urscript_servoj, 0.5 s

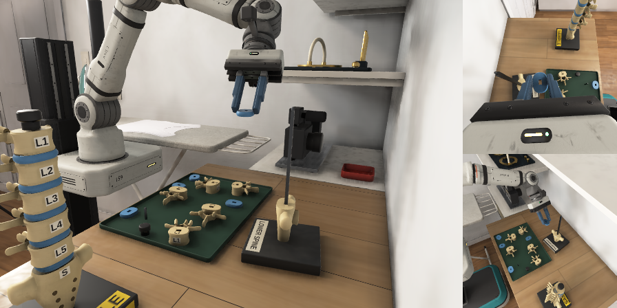R joints 3 27 84 -44 67 -84, 657 -170 1095, 9 -64 -76, -99 -15 0, 29. Torso joints 455. Camera 875 -694 1163, -41 87 -28, 90 43 1
servoj([0.0459, 0.4786, 1.4592, -0.7639, 1.1734, -1.4703])
rq_move(187)
set_torso([0.455])

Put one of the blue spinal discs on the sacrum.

servoj([0.0587, 0.6928, 1.0000, -0.7101, 1.3059, -1.6930])
rq_move(191)
